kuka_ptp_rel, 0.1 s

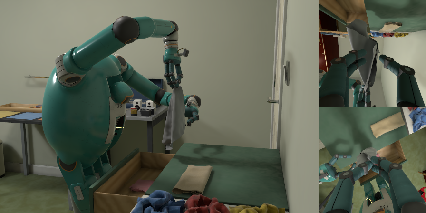R joints 117 47 -79 101 104 -101 -171, 422 -92 1134, 16 -24 -96, -39 -91 16, 0, tips 0 -9 146, 12 3 148, -12 4 146. L joints 42 43 -40 95 -56 49 17, 442 -2 963, -1 -98 -20, 100 -1 1, 30, tips 0 24 146, 12 -23 147, -12 -23 147. Torso joints 487. Base. Camera 758 -1509 1299, -27 95 -17, 96 27 -1

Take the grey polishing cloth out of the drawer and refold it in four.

L: PTP_REL {A1 -0.87, A2 0.21, A3 -0.11, A4 1.37, A5 -0.72, A6 -2.10, A7 0.71}
L: GRIP(29.9)
